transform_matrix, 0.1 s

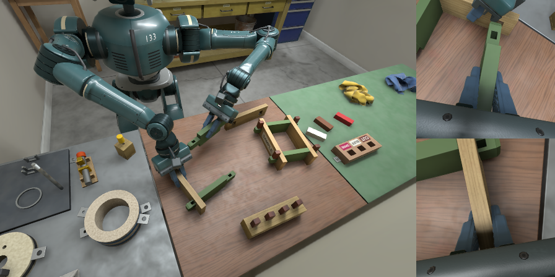R 584 87 31, 38 18 -91, 42 -91 0, 17. L 460 201 110, 35 -54 -77, -84 -54 0, 17. Base. Camera 883 55 634, -59 22 -78, 25 97 8
right matrix: 0.825 0.417 0.382 0.584 0.376 -0.909 0.180 0.087 0.422 -0.004 -0.906 0.031; gripper: 0.017
left matrix: 0.411 -0.844 0.345 0.460 -0.649 -0.537 -0.539 0.201 0.640 -0.003 -0.768 0.110; gripper: 0.017
base: 0.000 0.000 0.000

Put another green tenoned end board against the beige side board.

right matrix: 0.827 0.417 0.377 0.584 0.376 -0.909 0.181 0.087 0.418 -0.008 -0.908 0.030; gripper: 0.000
left matrix: 0.327 -0.903 0.277 0.473 -0.695 -0.429 -0.577 0.168 0.640 -0.004 -0.768 0.096; gripper: 0.000
